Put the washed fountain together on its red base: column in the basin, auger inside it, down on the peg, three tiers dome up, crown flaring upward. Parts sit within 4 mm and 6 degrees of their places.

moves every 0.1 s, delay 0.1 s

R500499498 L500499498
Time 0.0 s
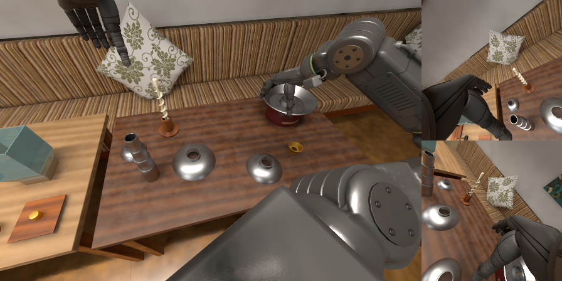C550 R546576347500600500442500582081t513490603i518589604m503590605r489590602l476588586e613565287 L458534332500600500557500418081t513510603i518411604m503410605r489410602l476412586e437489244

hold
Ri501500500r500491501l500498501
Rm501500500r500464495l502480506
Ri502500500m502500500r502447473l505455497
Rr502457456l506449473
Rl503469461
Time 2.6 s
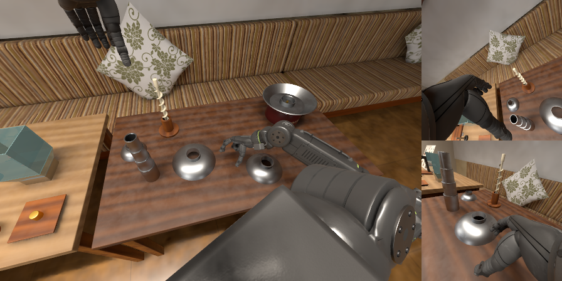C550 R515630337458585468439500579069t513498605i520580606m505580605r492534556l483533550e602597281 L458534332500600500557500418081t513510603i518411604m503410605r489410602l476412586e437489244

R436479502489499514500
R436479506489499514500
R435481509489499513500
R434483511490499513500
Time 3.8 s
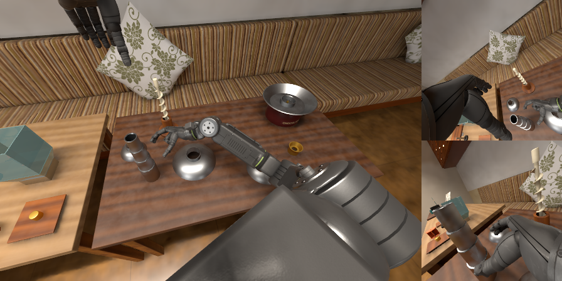C550 R452620341433548443436500577069t513498605i520580606m505580605r492534556l483533550e557618307 L458534331500600500557500418081t513510603i518411604m503410605r489410602l476412586e437489243

hold
hold
hold
hold
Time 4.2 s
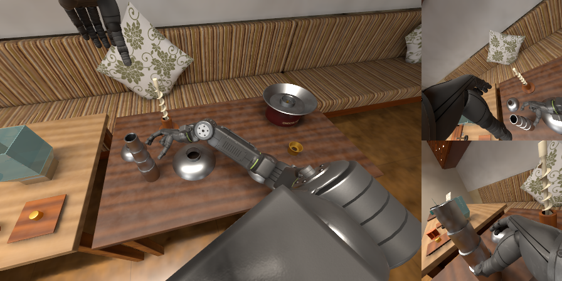C550 R450621340432547444436500577069t513498605i520580606m505580605r492534556l483533550e556618307 L458534331500600500557500418081t513510603i518411604m503410605r489410602l476412586e437489244

hold
hold
R500499498
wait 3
R495502494500500501500
R489506490
R483510485
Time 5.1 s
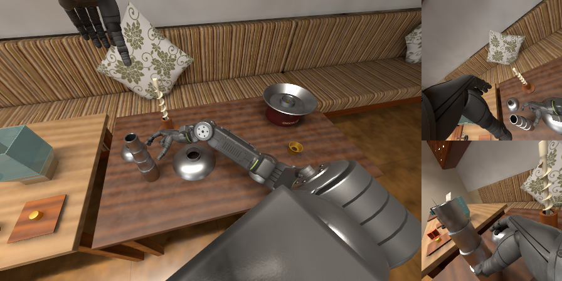C550 R449621339432547444436500577069t513498605i520580606m505580605r492534556l483533550e556618307 L458534331500600500557500418081t513510603i518411604m503410605r489410602l476412586e437489244

R480512483
R482511483
R486509487
hold
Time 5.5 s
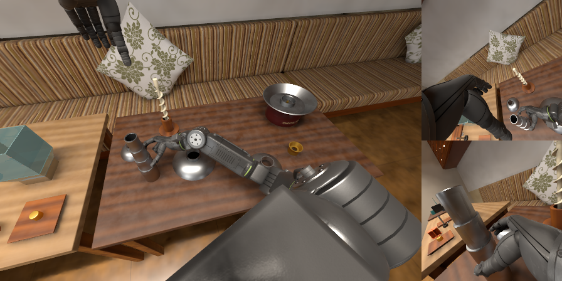C550 R443625334432547444436500577069t513498605i520580606m505580605r492534556l483533550e551621303 L458534331500600500557500418081t513510603i518411604m503410605r489410602l476412586e437489244

hold
R499500498
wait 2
R499499498t500505500i500496500m500495500
R499500498
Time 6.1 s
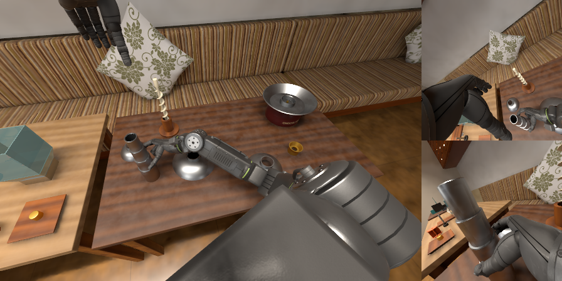C550 R442626333432547444436500577069t513499605i520580606m505580605r492534556l483533550e551622303 L458534331500600500557500418081t513510603i518411604m503410605r489410602l476412586e437489244

Ri500496500m500495500
Rt500504500i500496500m500495500
Rt500504500i500496500m500495500
Rt500504500i500496500m500495500
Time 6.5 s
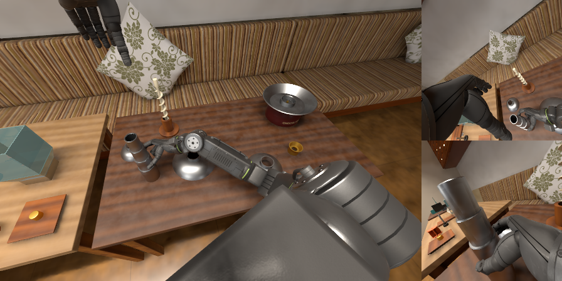C550 R442626333432547444436500577058t513504605i520575606m505574605r492534556l483533550e550622303 L458534331500600500557500418081t513510603i518411604m503410605r489410602l476412586e437489244

Rt500504500i500496500m500495500
Rt500504500i500496500m500495500
Rt500499500i500496500m501500500
Rt499500500i500501500m500499500
Rt500510500i500497500m500495499r500500499l500500499
Rt501519498i499492499m500490498r500500497l500500498
Rt502525496i499487499m500487497
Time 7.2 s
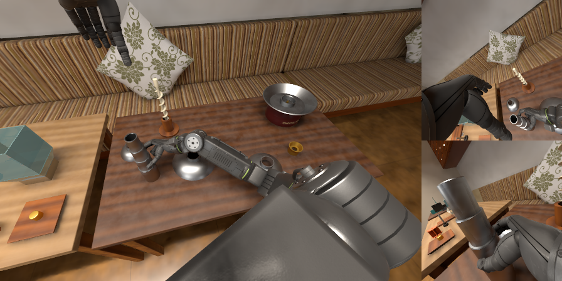C550 R442626333432547444436500577049t513508605i520570606m505570605r492534555l483533549e551622303 L458534331500600500557500418081t513510603i518411604m503410605r489410602l476412586e437489244

Rl500500498
Rt501525495i499487498m499486496r500500498l501500498
R500498499m499486497r500500498
R500492499r500500498l500500498
R501485500
R507475504500502500500t503525495r500500498l500500498
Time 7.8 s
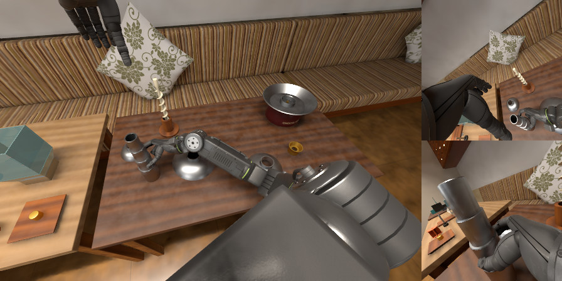C550 R442626333432547444436500577047t511509604i519568605m505569605r492533551l482533546e551621303 L458534332500600500557499418081t513510603i518411604m503410605r489410602l476412586e437489244

R515469509500505500500e507496504
R528464518500508500500
R539463526500511500500t505526496r500501498l500501499
R546464532500513500500
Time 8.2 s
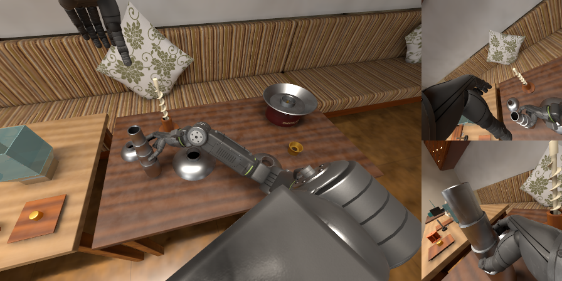C550 R446617336429547447440500580047t511509604i519568605m505569605r492533549l482533544e553620304 L459534331500600500557499418081t513510603i518411604m503410605r489410602l476412586e438489243

R549467534500515500500
R551468534500515500500
R552469534501515500500
R553470534501516500500
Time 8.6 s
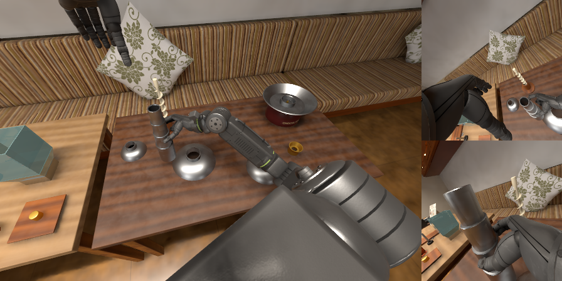C550 R464605349421547461456500590047t512508605i519568605m505568605r492534548l482534544e567615305 L458534331500600500557499418081t513510603i518411604m503410605r489410602l476412586e437489243

R553471534500516500500t504526495i499489499r499501499l500501499
R553472534500516500500
R554473534500516500500
R554473534500517500500e520489496
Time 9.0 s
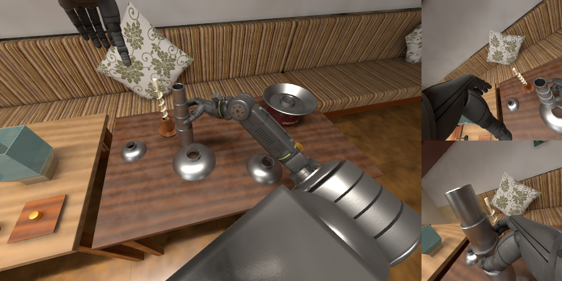C550 R479597360416547474471500596047t512508605i519569605m505568605r491535547l482535543e575611305 L458534331500600500557499418081t513510603i518411604m503410605r489410602l476412586e437489243

R555473533500517500500
R555474532500518500500
R556474531501518500500
R557476530501519499500
